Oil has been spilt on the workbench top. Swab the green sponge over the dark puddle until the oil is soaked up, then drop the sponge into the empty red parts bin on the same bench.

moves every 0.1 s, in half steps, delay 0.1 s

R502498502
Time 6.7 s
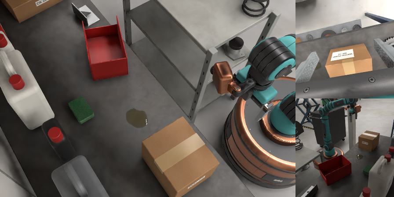C560 R580716367500600500557500418110

R493500504497500505500
R475504505492500510500
R450510513486500519500
R420518519478500529500
R393526527474500538500
R374532533470500543500
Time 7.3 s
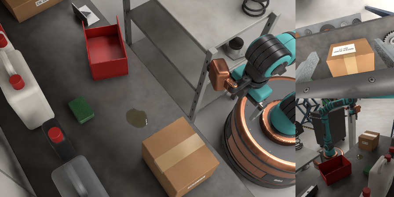C560 R574718368493600495557500418110

R361536538470500543500
R354540542470502543500
R350544545472502541500
R348546545475502538500
R350548547477502534500
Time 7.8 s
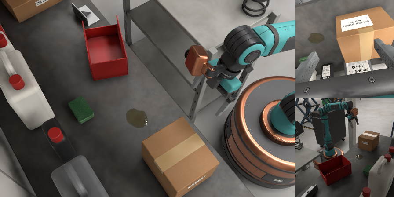C560 R549725375468592477557499418110

R351548549480502531500
R353552548481500527500
R353554550485500524500
R355556548486500521500
R357558547488502519500
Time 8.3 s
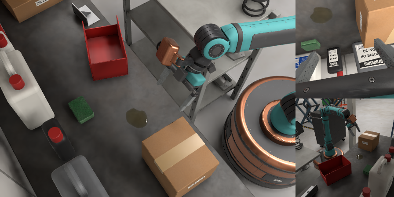C560 R522734384452581466557499418110

R359560547489502517500
R361562546491502516500
R362564544493502514500
R364568542492500512500
R365570539494500510500
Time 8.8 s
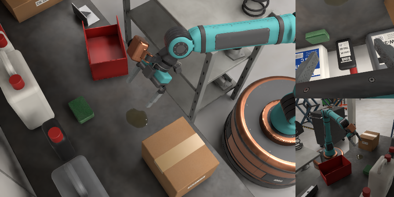C560 R495746393444573461557500418110

R367574537495500507500
R370578534
R373582529499502504500
R386580521
R405572514
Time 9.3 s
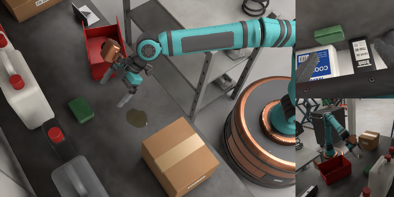C560 R470760400441569459557500418110

R434552508
R464530504
hold
hold
hold
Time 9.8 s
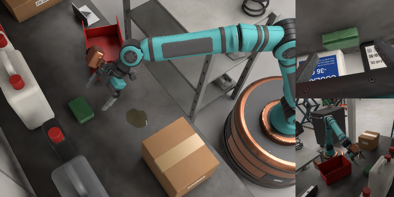C560 R457771402440569459557500418110

R502498500
hold
hold
R504494499
hold
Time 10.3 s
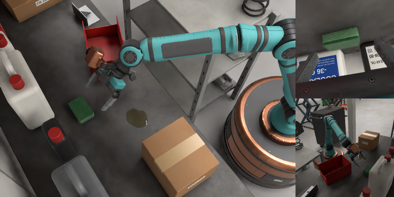C560 R457771402440569459556500417110

hold
hold
hold
R484506491498500500500
R466516483
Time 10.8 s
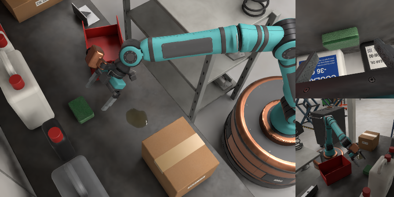C560 R457770402440569459556500417110

R445530475
R436538469
R438538468
R444536469500498502500
R453532473
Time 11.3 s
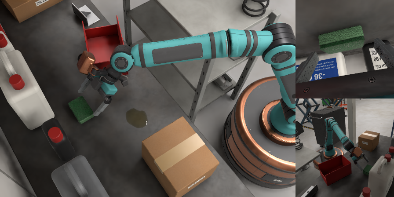C560 R448776398440568458556499417110

R462528477500498502469
R476518483
R487510488
hold
hold
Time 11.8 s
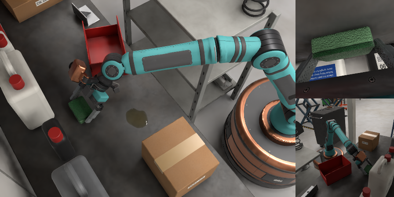C560 R440781394440568458557500418110

R502498500
hold
R502498500500500500496
hold
hold
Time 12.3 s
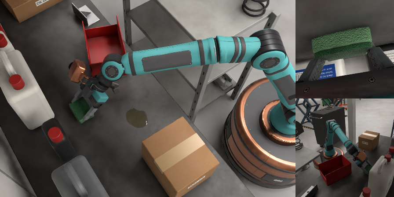C560 R440781393440568458557500418079

hold
R514482497500504500500
R527468494500506500500
R556452486500514500500
R584444480500518500500
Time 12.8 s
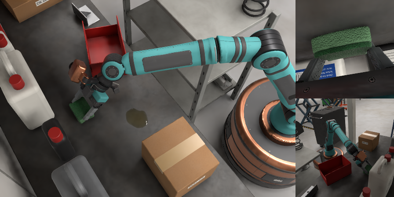C560 R441780393439568459556500417079

R609450474502524498500
R623462471502528498500
R632478467502530498500
R634492467502532498500
R634506467501532496500
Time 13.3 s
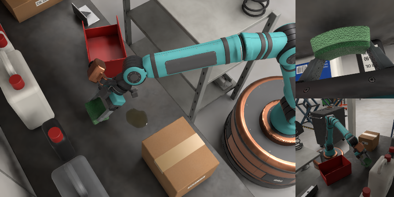C560 R459773389435569468544500410079

R630516468501530496500
R597516477502522498500
R560510485
hold
R510502498
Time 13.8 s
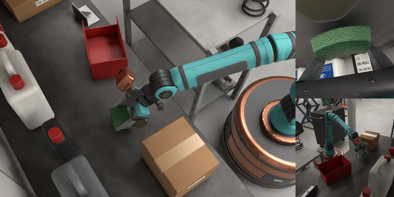C560 R480775383431570480527500404079

hold
hold
hold
R514516497500502500500
R525534495500506500500
